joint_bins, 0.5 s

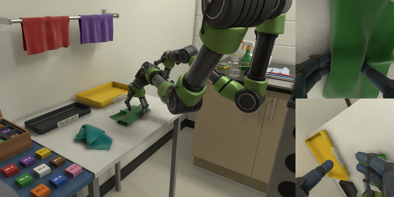R joints 5 -4 125 -11 -47 -158, 588 -273 172, 58 0 -82, -77 34 -54, 39, tips 0 -29 146, 12 28 146, -12 28 147. L joints -37 28 70 -28 -68 -133, 595 -101 18, 0 0 -100, 99 11 0, 47, tips 0 33 145, 12 -31 147, -12 -30 147. Torso joints 660. Base. Camera -88 822 549, 52 -77 -37, -83 -56 2

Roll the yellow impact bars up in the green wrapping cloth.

128 128 128 128 128 128 80 128 128 128 128 128 128 128 128 128 129 130 138 132 118 119 43 128 128 128 128 128 128 128 128 128 128 128 128 128
